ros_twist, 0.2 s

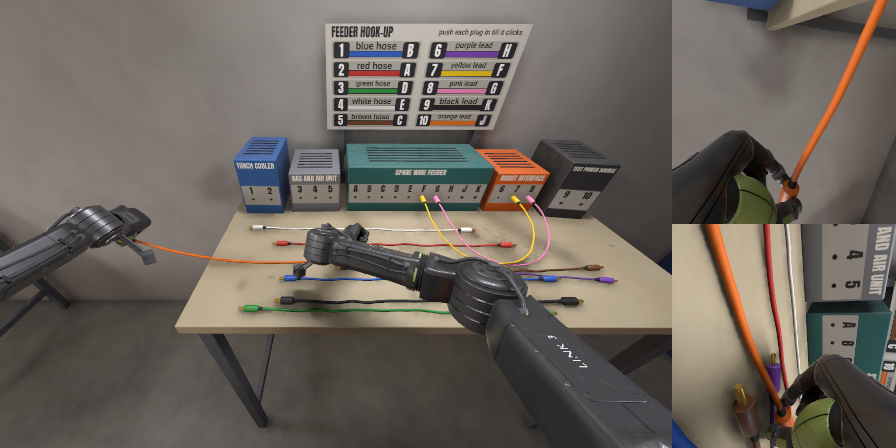R 611 -70 15, 12 -70 -71, 99 16 1, 5, tips 15 33 125, 16 62 126, 7 44 74, -10 40 66, -21 39 60. L 607 567 67, 15 69 -70, -98 21 0, 4, tips 17 -34 124, 16 -62 125, 7 -45 63, -10 -43 55, -22 -42 51. Base. Camera 110 4 516, 79 1 -62, 1 -100 0

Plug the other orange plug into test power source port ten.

right_twist: {linear: {x: 0.001, y: 0.003, z: 0.043}, angular: {x: 0.00, y: 0.00, z: 0.00}}
right_gripper: {position: 0.000}
right_thumb: {thumb_x: 0.003, thumb_y: 0.024, thumb_z: -0.013}
right_index: {index_x: 0.002, index_y: -0.022, index_z: -0.013}
right_middle: {middle_x: 0.000, middle_y: 0.000, middle_z: -0.005}
right_ring: {ring_x: 0.000, ring_y: 0.000, ring_z: 0.000}
right_little: {little_x: 0.000, little_y: 0.000, little_z: 0.000}
left_twist: {linear: {x: -0.004, y: -0.011, z: 0.033}, angular: {x: 0.00, y: 0.00, z: 0.00}}
left_gripper: {position: 0.000}
left_thumb: {thumb_x: 0.000, thumb_y: 0.000, thumb_z: 0.000}
left_index: {index_x: 0.005, index_y: 0.001, index_z: -0.005}
left_middle: {middle_x: 0.000, middle_y: 0.000, middle_z: 0.000}
left_ring: {ring_x: 0.000, ring_y: 0.000, ring_z: 0.000}
left_little: {little_x: 0.000, little_y: 0.000, little_z: 0.000}
cmd_vel: {linear: {x: 0.000, y: 0.000}, angular: {z: 0.00}}
